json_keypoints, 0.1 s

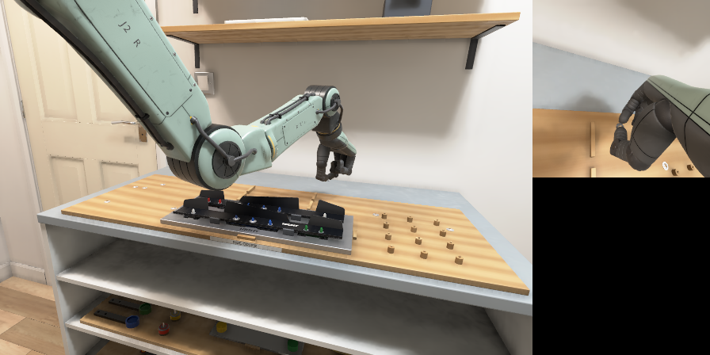R 779 -34 70, 2 11 -99, 98 -19 0, 2, tips 22 40 129, 24 68 131, 8 53 85, -13 49 75. Base. Camera -8 -375 312, 78 56 -27, 59 -81 3
{"arm": {"points": [776.6, -47.1, 189.7, 768.2, -31.9, 70.4, 789.5, -36.0, 70.4], "thumb": [21.8, 39.7, 128.7], "index": [24.4, 68.2, 131.0], "middle": [8.2, 52.7, 84.9], "ring": [-13.4, 49.3, 74.8]}, "base": [0.0, 0.0, 0.000]}

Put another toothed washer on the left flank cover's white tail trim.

{"arm": {"points": [730.3, -66.6, 190.6, 723.7, -50.8, 71.4, 742.6, -57.2, 71.2], "thumb": [21.9, 41.1, 128.0], "index": [24.3, 66.6, 130.2], "middle": [8.1, 52.6, 85.5], "ring": [-13.4, 49.4, 75.6]}}
